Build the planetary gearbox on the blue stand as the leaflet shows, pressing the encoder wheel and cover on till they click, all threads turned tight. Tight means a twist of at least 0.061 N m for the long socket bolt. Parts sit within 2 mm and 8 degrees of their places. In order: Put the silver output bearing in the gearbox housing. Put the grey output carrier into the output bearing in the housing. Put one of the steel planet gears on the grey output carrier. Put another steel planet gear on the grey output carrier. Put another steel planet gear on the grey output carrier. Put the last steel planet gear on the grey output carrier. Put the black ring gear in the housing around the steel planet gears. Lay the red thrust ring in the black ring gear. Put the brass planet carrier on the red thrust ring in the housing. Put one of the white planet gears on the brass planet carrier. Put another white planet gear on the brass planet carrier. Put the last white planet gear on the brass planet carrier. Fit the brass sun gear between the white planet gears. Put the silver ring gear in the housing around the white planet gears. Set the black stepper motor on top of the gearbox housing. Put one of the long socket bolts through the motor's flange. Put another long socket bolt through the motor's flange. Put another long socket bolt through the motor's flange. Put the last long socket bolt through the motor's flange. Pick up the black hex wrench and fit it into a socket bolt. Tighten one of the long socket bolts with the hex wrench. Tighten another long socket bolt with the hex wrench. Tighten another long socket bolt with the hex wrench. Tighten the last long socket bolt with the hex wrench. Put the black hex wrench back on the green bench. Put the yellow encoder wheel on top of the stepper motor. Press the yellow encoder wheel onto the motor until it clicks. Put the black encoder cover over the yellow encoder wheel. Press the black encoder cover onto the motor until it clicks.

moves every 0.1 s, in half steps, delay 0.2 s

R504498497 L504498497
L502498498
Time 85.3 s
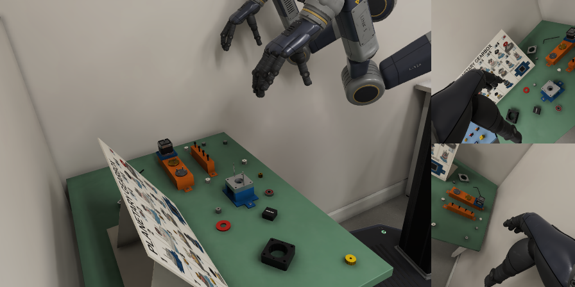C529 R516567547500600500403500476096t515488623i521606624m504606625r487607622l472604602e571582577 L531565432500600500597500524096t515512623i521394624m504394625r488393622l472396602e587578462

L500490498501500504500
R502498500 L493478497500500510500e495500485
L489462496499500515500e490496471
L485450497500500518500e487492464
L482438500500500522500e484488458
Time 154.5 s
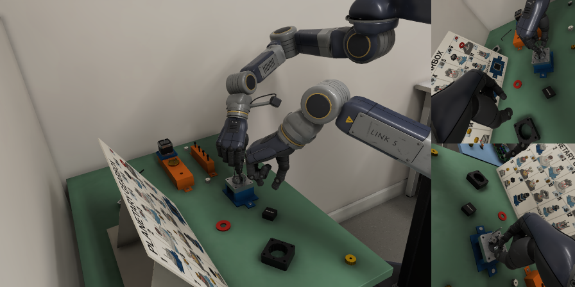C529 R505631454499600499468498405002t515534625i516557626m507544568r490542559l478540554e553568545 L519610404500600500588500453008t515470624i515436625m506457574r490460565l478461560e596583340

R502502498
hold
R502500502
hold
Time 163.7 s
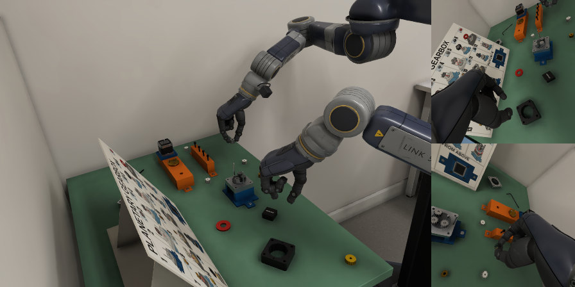C529 R502622481500600501401500490001t515535624i516559626m507544568r490541560l479540554e569563554 L525610392500600500588500452008t515470624i515436625m506457574r490460565l478461560e605585333

R508488415500538500500e394508407
R504494426500534500500e412508405
R499506435500526500500
R494516448500520500500
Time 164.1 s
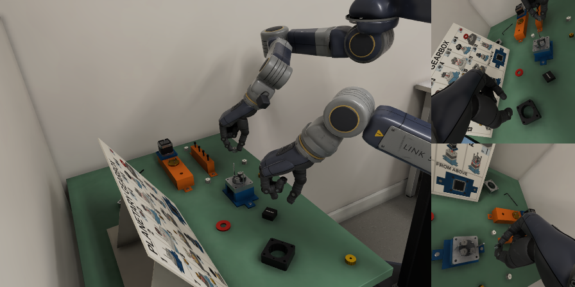C529 R503619461500600500401500517001t515535624i516559626m507544568r490541560l479540554e544565537 L525610391500600500588500452008t515470624i515436625m506457574r490460565l478461560e605584333

R493526473500514500500
R493532493500510500500
R496530503
R500526502
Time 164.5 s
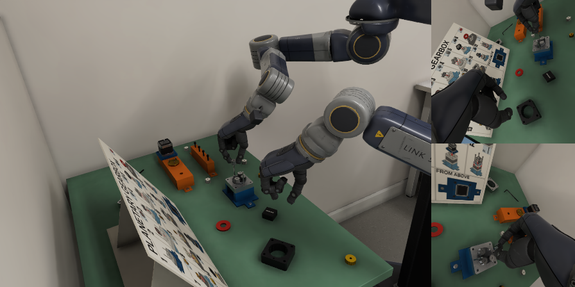C529 R501623452500600501405500531001t515535624i516559626m507544568r490541560l479540554e533568522 L525610391500600500588500452008t515470624i515436625m506457574r490460565l478461560e605584333

R500522502
R502518500
R502510500
Rt501506498e497494496
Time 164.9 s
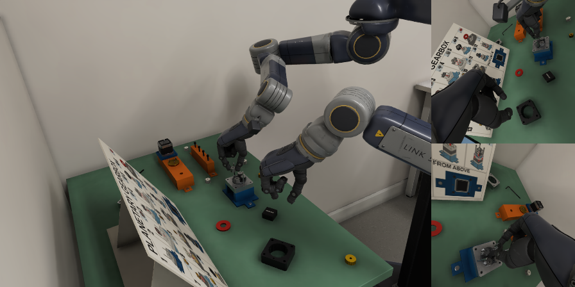C529 R501629452500600500405500532001t515535624i516559626m507544568r490541560l479540554e534572522 L525610391500600500588500452008t515470624i515436625m506457574r490460565l478461560e605584333

hold
hold
R504504501502500502500
R504510501505500505500
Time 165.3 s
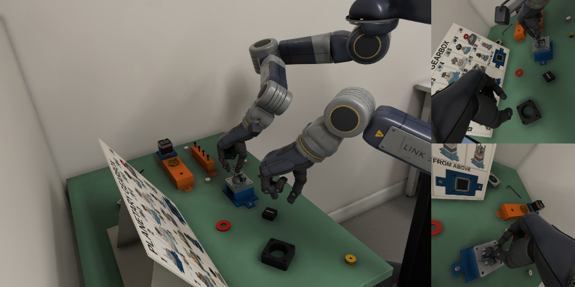C529 R501630452500600500405500532001t515536624i516559626m507544568r490541560l479540554e533572521 L525610391500600500588500452008t515470624i515436625m506457574r490460565l478461560e605584333

R504508499
R504502499
R504500499
R504502499
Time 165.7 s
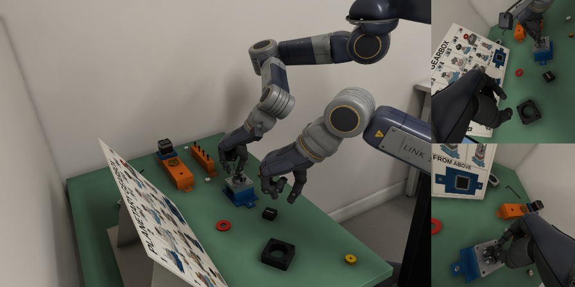C529 R501632452498600503405497532001t515536624i516559626m507544568r490541560l479540554e533572520 L525610391500600500588500452008t515470624i515436625m506457574r490460565l478461560e605584333

R502502502
hold
hold
R500500500
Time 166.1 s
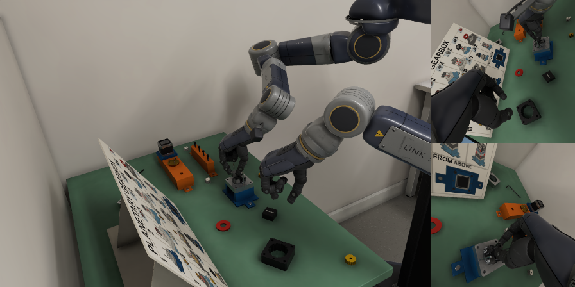C529 R501632452498600503405497532001t516536624i516559626m507544568r490541560l479540554e533573520 L525610391500600500588500452008t515470624i515436625m506457574r490460565l478461560e605584333

R502502500
R502504500
hold
R502500500
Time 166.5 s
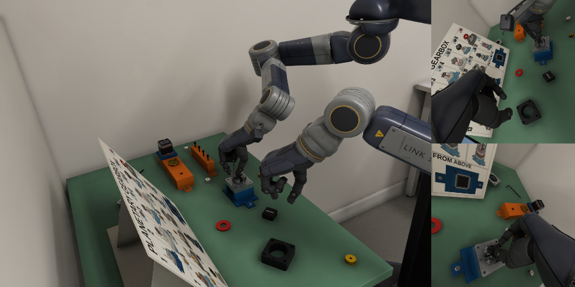C529 R501633452498600503405497532001t516536624i516559626m507544568r490541560l479540554e533573520 L525610391500600500588500452008t515470624i515436625m506457574r490460565l478461560e605584333

Rt501505499
hold
Rt500503499i500496498
Rt500501500i500499500
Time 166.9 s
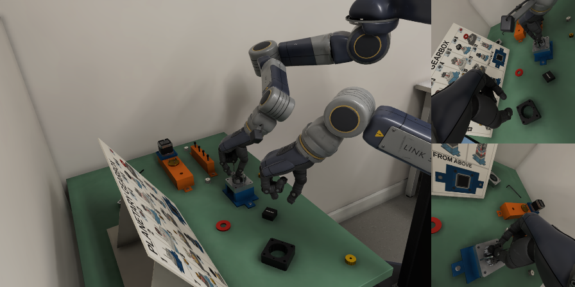C529 R501633452498600503405497532001t516536624i516559626m507544568r490541560l479540554e533573520 L525610391500600500588500452008t515470624i515436625m506457574r490460565l478461560e605584333

Rt500499500i500501500
Rt500498499i500502500
Rt500497500i500503500
Rt500497500i500504500
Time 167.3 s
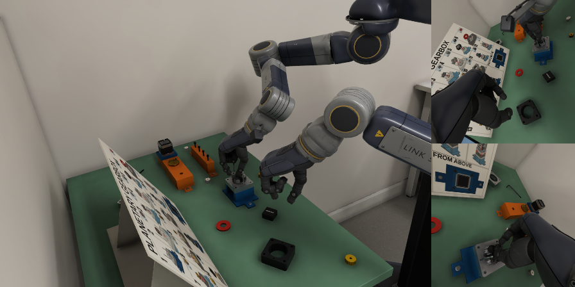C529 R501633452498600503405497532002t516534625i516560626m507544568r490541560l479540554e533573520 L525610391500600500588500452008t515470624i515436625m506457574r490460565l478461560e605584333

Rt500497500m500500502r500500502l500500501
Rl500500502
R502496500m500500502
R504488499t500498500l500499501
R504478499m500500501r500499501l500499501
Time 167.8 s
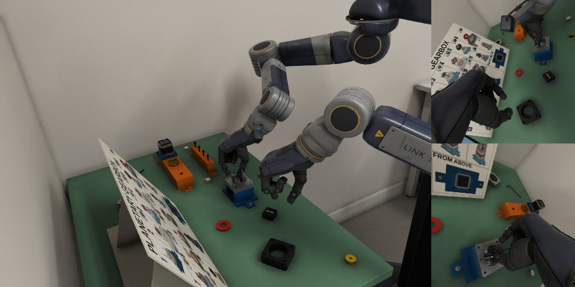C529 R501633452498600503405497532007t516531624i516564626m507544569r491541561l479540555e533573520 L525610391500600500588500452008t515470624i515436625m506457574r490460565l478461560e605584333

R502466502i499499500m500500502r500500502l500500501
R500458502r500499503l500500502e496476501
R502464500m499500502
R502474500m499500502r499500502
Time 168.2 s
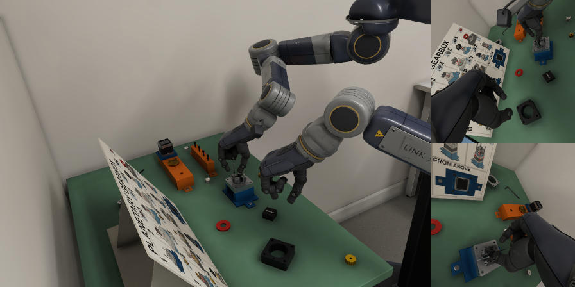C529 R501629452498600503405497532009t515530624i516565626m507543571r491541563l478540557e533572521 L525610391500600500588500452008t515470624i515436625m506457574r490460565l478461560e605584333

R504486499m500500502l500500501
R502494500r500500501
hold
hold
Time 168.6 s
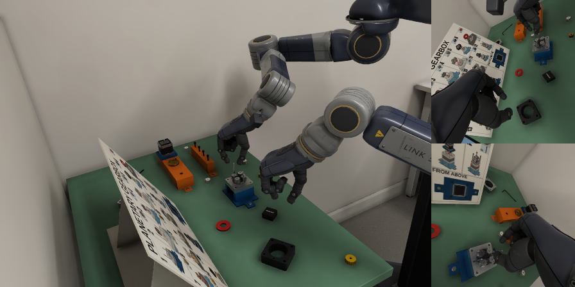C529 R501623452498600503405497532009t515530624i515564626m506543573r490540565l478540558e533568521 L525610391500600500588500452008t515470624i515436625m506457574r490460565l478461560e605584333

Rl501499501
hold
Rt499499501i500502500m500500501
Rt499490502i500513502m499500509
Rt499476503i503527502m498514535
Rt500466500i507532500m498539547
Rt501469496i506527496m499559537
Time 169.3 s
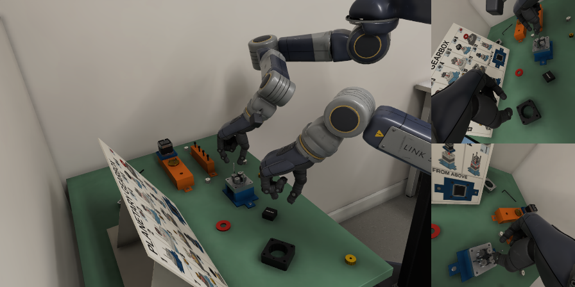C529 R501623452498600503405497532013t515527625i515568626m506543577r490540566l479539560e532568521 L525610391500600500588500452008t515470624i515436625m506457574r490460565l478461560e605584333

Rt501481496i506516496m502542516
Ri503507498m502524502
Rm501511499
hold
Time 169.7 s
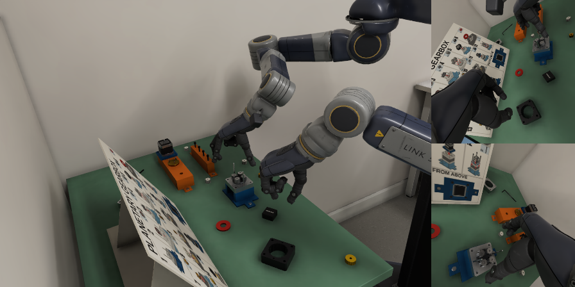C529 R501623452498600503405497532093t515490624i522601626m505596626r490540566l479539560e532568521 L525610391500600500588500452008t515470624i515436625m506457574r490460565l478461560e605584333

R505500493500496500500t500510501i500491501m500491500 L505494495
R508504480500486500500t500512501i500488501m500487500 L509486486
R516510458500474500500t500508501i500493500 L515470473
R524516436500460498500t500505500i500497499e488500478 L524454458
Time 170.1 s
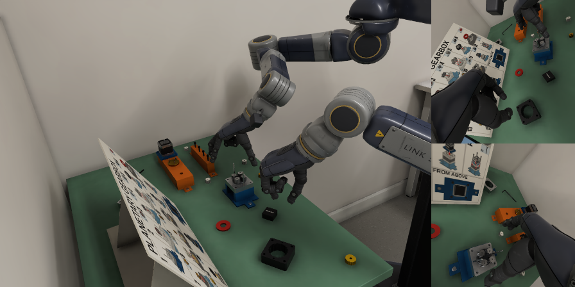C529 R501623452498600503405497531096t515490624i524602625m506603625r490540566l479539560e532569521 L525609391500600500588500452008t515470624i515436625m506457574r490460565l478461560e606584333

R530520423500450498500t500505500m500498500e486498470 L529448449
R532520416500446500500t500512501i500496501m500495500r500500498l500501498e486502468 L528446448
R532520414498446500500t499500500i500499500m501500500r499500500l500501500e487506464 L524454457
R532522414498446498500m500501500r500500501e487506466 L517468472
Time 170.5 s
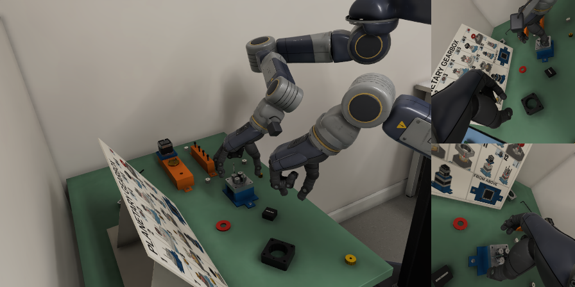C529 R505627439499600502400498503077t515501624i523593625m506593625r490540566l479539560e530569516 L529601383500600500588500452008t515470624i515436625m506457574r490460565l478461560e610581329

R532524414500444498500r500500501l500500501 L509482486
R532524414500444498500t500498500 L505492495
R530522415498444498500e490506457
R530520415498444498500e489500455
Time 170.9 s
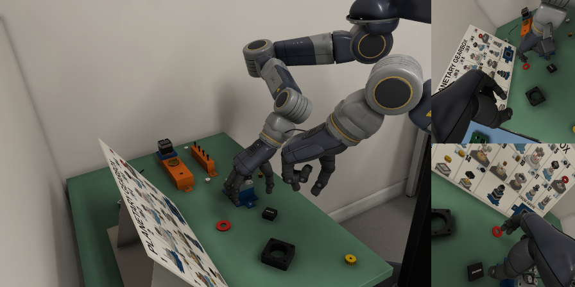C529 R512632420499600502407499463075t515502625i523592625m506592625r490540566l479540560e527570507 L533594376500600500588500452008t515470624i515436625m506457574r490460565l478461560e613578326

R530520417498446498500e490500451
R529520421498450498500e492500451
R524516434498458500500
R517510454498470500500
